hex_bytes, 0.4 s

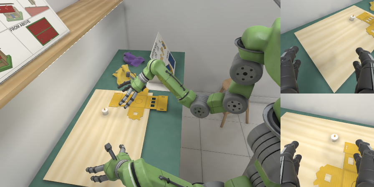R -135 660 814, -76 64 -11, -14 0 99, 126, tips 18 -74 147, 18 74 147, -18 74 147, -18 -74 147. L -158 644 400, -50 64 58, 76 0 65, 126, tips 18 74 147, 18 -74 147, -18 -74 147, -18 74 147. Base. Camera 816, -3 62 78, 100 5 0

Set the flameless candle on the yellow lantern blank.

8108E7AE97718D38712C98008B18038007418048007428048008BF804800800800800800800000800800800800800800800800800800800800800800800
